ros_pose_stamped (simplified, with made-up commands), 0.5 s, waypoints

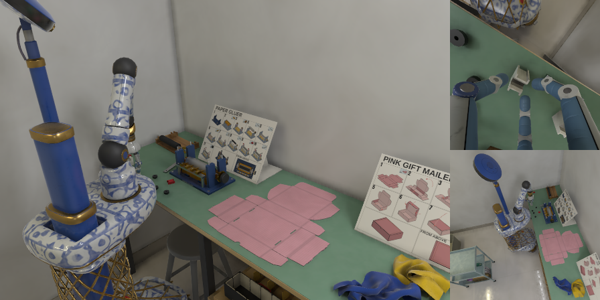R 342 215 53, -1 0 -100, 24 97 0, 36, tips 0 -37 147, 18 10 147, -18 10 147. Base. Camera -823 -1084 915, 76 49 -43, 52 -85 -6
pose: {position: {x: 0.3416, y: 0.2154, z: 0.0532}, orientation: {x: -0.123, y: -0.992, z: 0.001, w: 0.006}}
gripper: {position: 0.0361}
thumb: {thumb_x: 0.0000, thumb_y: -0.0371, thumb_z: 0.1471}
index: {index_x: 0.0176, index_y: 0.0104, index_z: 0.1469}
middle: {middle_x: -0.0179, middle_y: 0.0103, middle_z: 0.1469}
base: {forward: 0.0000, left: 0.0000, turn_left: 0.000}

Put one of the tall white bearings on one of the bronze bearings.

pose: {position: {x: 0.3412, y: 0.2152, z: 0.0360}, orientation: {x: -0.123, y: -0.992, z: 0.001, w: 0.005}}
gripper: {position: 0.0359}
thumb: {thumb_x: 0.0000, thumb_y: -0.0372, thumb_z: 0.1471}
index: {index_x: 0.0177, index_y: 0.0106, index_z: 0.1468}
middle: {middle_x: -0.0179, middle_y: 0.0104, middle_z: 0.1468}
